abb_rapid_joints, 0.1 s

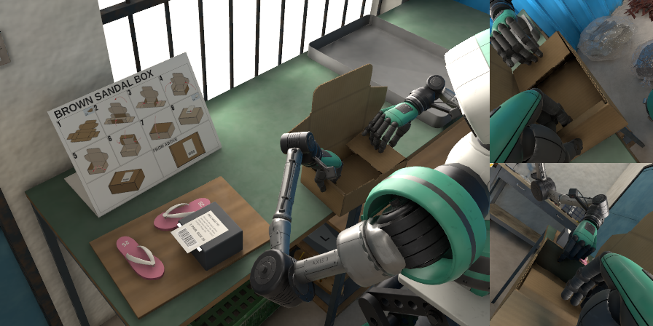R joints -2 42 7 108 108 -83 -74, 367 -211 908, 5 51 -86, 9 86 51, 37, tips 11 5 125, 21 57 125, 4 57 125, -12 57 121, -28 97 106. L joints 41 29 -48 108 71 -79 -41, 386 -1 878, 1 1 -100, 11 99 1, 0, tips 16 -41 122, 18 -58 123, 6 -46 63, -10 -43 56, -22 -41 51. Torso joints 278. Base. Camera -189 792 1867, 54 -48 -69, -66 -75 1
T_ROB_R: MoveAbsJ [-1.8,41.5,7.5,108.0,108.3,-83.3,-74.3], vmax, fine, tool0;
T_ROB_R: g_MoveTo 36.6;
T_ROB_R: Set_thumb [10.7,5.4,125.0];
T_ROB_R: Set_index [20.9,56.9,125.4];
T_ROB_R: Set_middle [3.9,57.2,125.5];
T_ROB_R: Set_ring [-12.3,57.4,121.3];
T_ROB_R: Set_little [-28.5,97.2,106.1];
T_ROB_L: MoveAbsJ [40.8,29.3,-48.4,107.9,70.8,-79.5,-40.8], vmax, fine, tool0;
T_ROB_L: g_MoveTo 0.0;
T_ROB_L: Set_thumb [16.2,-40.6,122.4];
T_ROB_L: Set_index [17.5,-58.4,123.4];
T_ROB_L: Set_middle [6.5,-45.5,62.8];
T_ROB_L: Set_ring [-9.7,-42.8,55.7];
T_ROB_L: Set_little [-21.8,-41.3,51.0];
Set_torso [277.7];
Set_base [0.0,0.0,0.0];

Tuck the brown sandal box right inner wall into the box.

T_ROB_R: MoveAbsJ [0.0,44.6,4.1,111.2,102.3,-81.6,-69.2], vmax, fine, tool0;
T_ROB_R: g_MoveTo 33.3;
T_ROB_R: Set_thumb [9.3,8.9,125.0];
T_ROB_R: Set_index [20.9,57.0,125.4];
T_ROB_R: Set_middle [4.0,56.6,125.5];
T_ROB_R: Set_ring [-12.3,57.2,121.3];
T_ROB_R: Set_little [-28.2,97.7,106.1];
T_ROB_L: MoveAbsJ [40.3,29.1,-49.1,107.1,70.4,-79.1,-41.4], vmax, fine, tool0;
T_ROB_L: Set_thumb [19.2,-67.3,109.2];
T_ROB_L: Set_index [20.4,-34.1,111.7];
T_ROB_L: Set_middle [6.5,-45.5,62.9];
T_ROB_L: Set_ring [-9.9,-42.2,56.1];
T_ROB_L: Set_little [-21.4,-41.3,51.0];
